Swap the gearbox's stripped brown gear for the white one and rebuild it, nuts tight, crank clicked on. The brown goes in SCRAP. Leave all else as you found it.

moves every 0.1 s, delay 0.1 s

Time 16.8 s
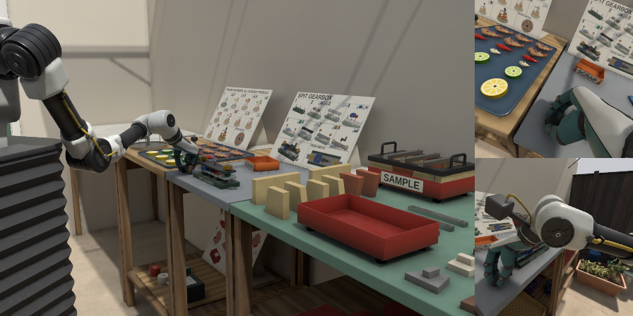C512 R451591653484595527586500551013t514533624i524560625m505562624r489543556l478542551e397559559

R501488496t500490500i500512500m500511500r500499502l500499501
R503478493499502499500t501498500i500503500m500503500
R509464488495513498500t501491500i500509500m500508501r500498506l501498505
R515454482490525496500i499505500m501504501r500499504l501499504
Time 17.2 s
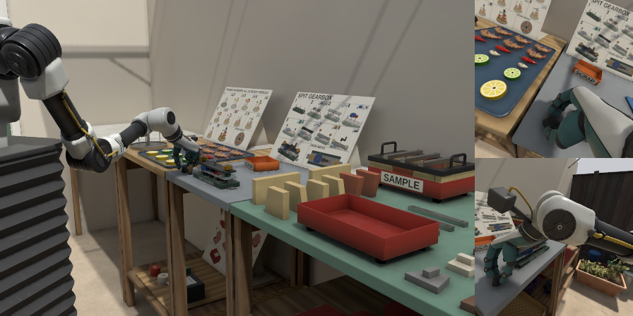C512 R451588652484595527586500551028t514526624i525568625m506570625r490542557l478541551e397559558

R526455477486536496500
R533466475484540497500r501498503l501499503
R536485476484538498500r501498504
R532501480486533499500r500499503l501499503
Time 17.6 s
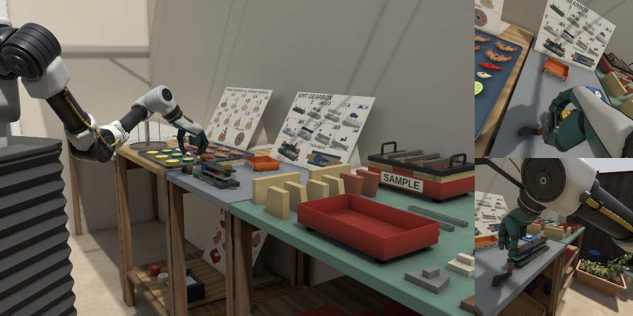C512 R461574644497599516599501514038t515520624i524573626m507573626r490541562l478539556e399552567

R520517487489526501500r500500502
R508522495492519501500r500501501
R499517499496511501500r500501501l500501501
hold
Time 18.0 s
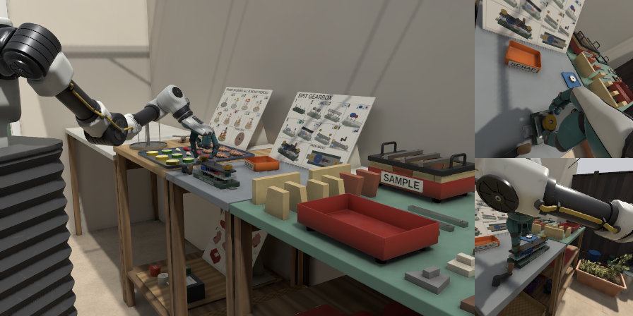C512 R470578638500600502597501477039t515520624i524573626m507574626r490540565l479538559e406543574

R497502499500501500500
hold
hold
R498500499t500512500i500488500m499489500
R497498499
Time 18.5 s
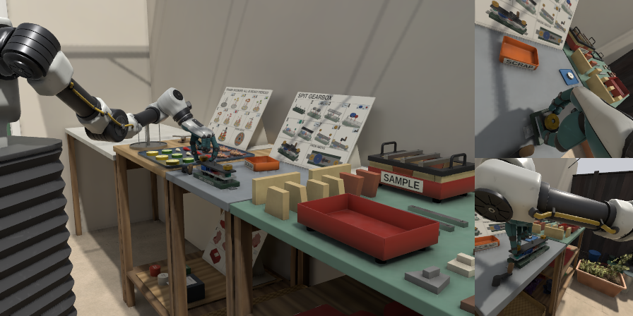C512 R470579638501600500596500473039t515520624i524573626m507573625r490540566l479539560e406541575

R497497499t500506500i500498500m500495500
R498497499t500505498i499498498m500503499r500500499l500500499
Rt501505498m500503499r500500498l500500498
R498497499500498500500t501513497i499489498m500494499r500500497l500500497
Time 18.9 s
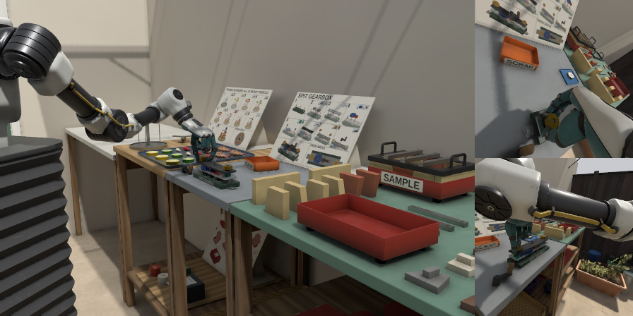C512 R470579638500600500596500473027t515526625i525569626m506566625r490540566l479539560e406542575

R499497499500489500500t501513497i499491499m500493499
R500497499500477500500t500513497i499492499m500493499r500501498
R500498499500462500500t500514496m500494498r500501498l500501499
R499498499500450499500t500516496i499493498m500494498r500501498l500501498
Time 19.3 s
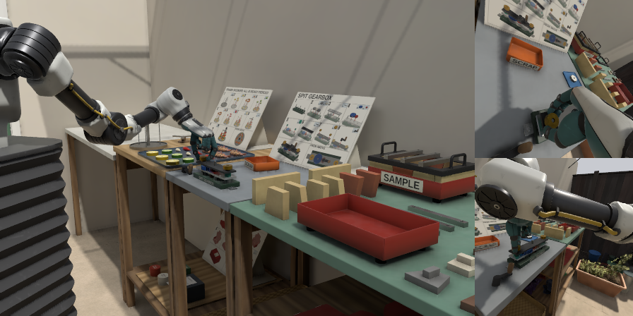C512 R470579638499600500599501486022t516528624i524564625m506565625r490541563l479539557e405545573

R499497499500443499500t500517495i499493498r499501498
R499497499501441499500t500518495i499492498m500493498
R500498499501440500500t500519494i499491497m500493497r500500499
R500497499501442500500t500520494m499492497r500500499l501500499
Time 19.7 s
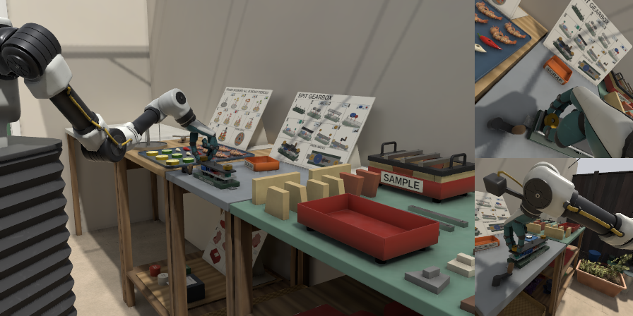C512 R469579638500600499586501552021t516528624i524564625m506565625r490542560l478540555e407555561

R500497500500451500500t500521493i498491497
R500497500501463500500t500523493i498490497m499491497r500500499
R500497500501479500500
Rt500525491m500491496l500500499
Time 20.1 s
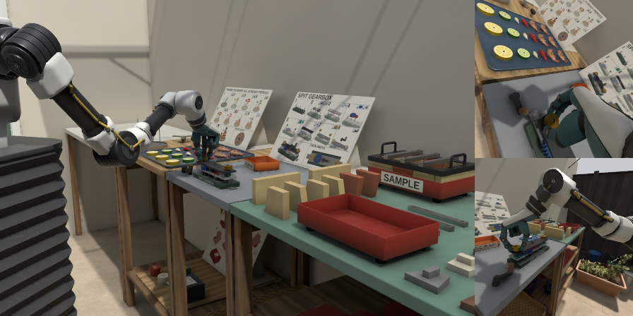C512 R469579638500600499537501593021t517528624i524563625m506564625r490542559l479540554e418555554

Rt500526491i498489496m500490496r500501499
hold
Rt501528490i498488496l500501499
R501497502t500514496i499494498m500495498
R502497505t500500499i500501500m499500500r500499500l500500501
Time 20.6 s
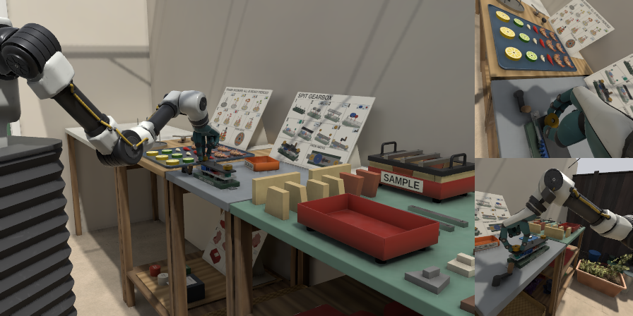C512 R469579638500600500529500596020t517528625i524563625m506564625r490542558l478541553e420555553

R508497509t500498500i500503500m500502500l500499501
R517496513t500498500i500505500m500505500
R520497518t498495499i500511500m500511500r500500502l500500501
R513497525t497500498i500510500m500510500r500499504l501499504
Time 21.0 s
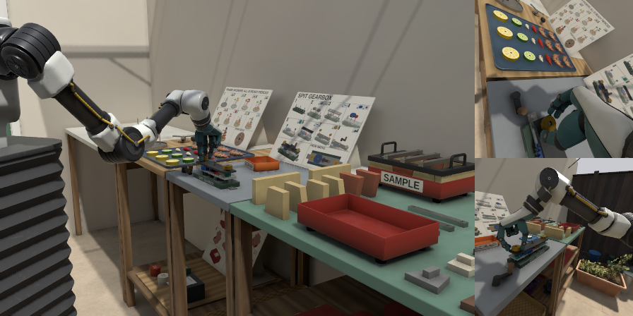C512 R472579640500600500529500596034t518517625i524565625m506566625r490541559l478540553e421552556

R498498528t498504498r500499504
R482497525t501508499i500503500r500499505l501499504
R473497511t505508500r500500502l500500502
R471497492t509505501r500500502l500500502
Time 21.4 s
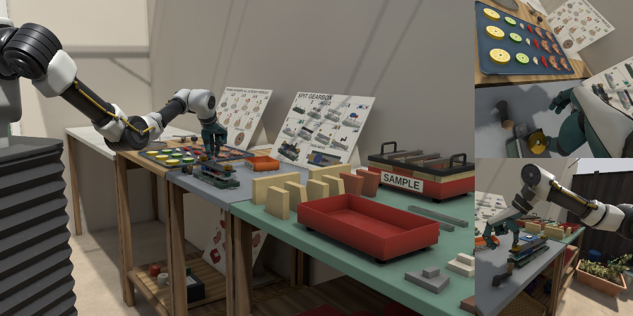C512 R475579649500600500529500596045t507516623i524575625m506576625r490540563l479539557e421546563

R483499477t508499501m501500500
R500499472t504497501r500500501
R516499479t501494501r500500501
R524500492t498494501
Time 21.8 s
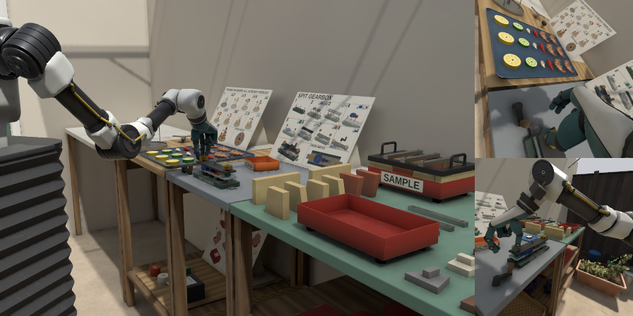C512 R468578644500600501529499596038t520523623i524576625m506576625r490540565l479539559e418552558

R524499507t492495501
R515499520t491501500
R500497526t490510500
R483497524t495514499
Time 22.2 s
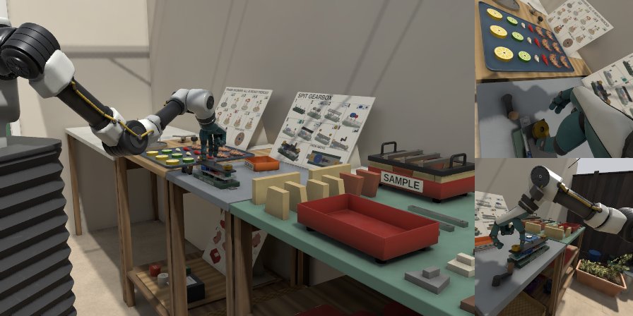C512 R475578644500600500530500595056t517505625i524576625m507576625r490540566l479539559e423548560

R473497512t502516500
R471497494t509512500
R481499479t511503501
R499500472t509496501
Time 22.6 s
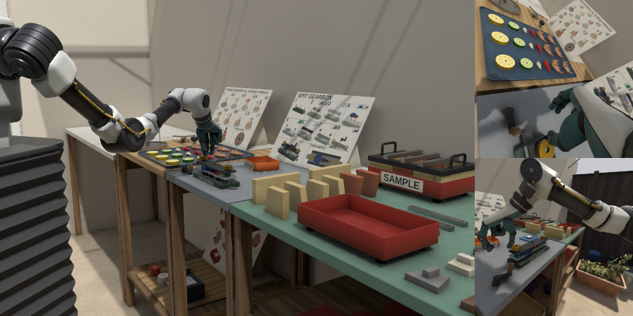C512 R471578650500600500529500596037t506524623i524576625m507576625r490540566l479539559e418549563

R515500478t505491502
R525500490t499488502
R525500505t492486502
R518500517t486488501
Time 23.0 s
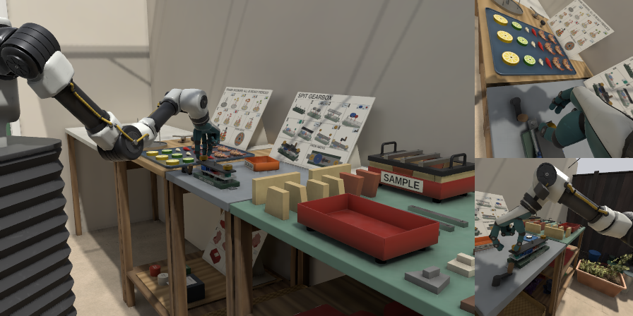C512 R470577643499600501529499596036t531525623i524576625m507576625r490540566l479539559e420552557

R506500520t478493501
R493500518t474501501
R484501506t474505500
R482500489t477507499
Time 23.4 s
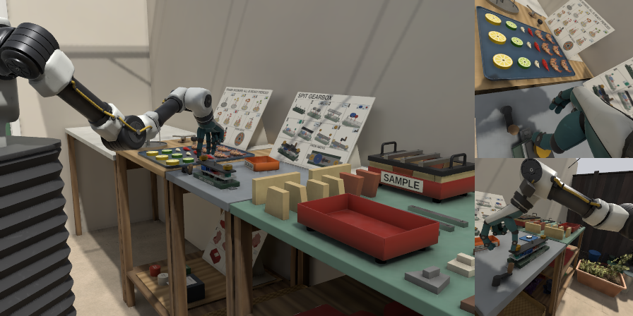C512 R472577649499600500531500595052t529509624i524576625m507576625r490540566l479539559e420546564

R490499476t482506498
R502499471t486501499
R516498477
R527498489t485492500
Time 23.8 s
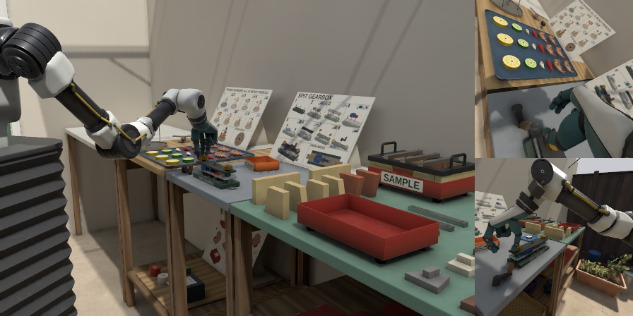C512 R467578646499600501530499595036t515525623i524576625m507576625r490540566l479539559e418552559

R528499504t482493499
R518499520t487503498
R498499525t505502500
R481496522t512502501
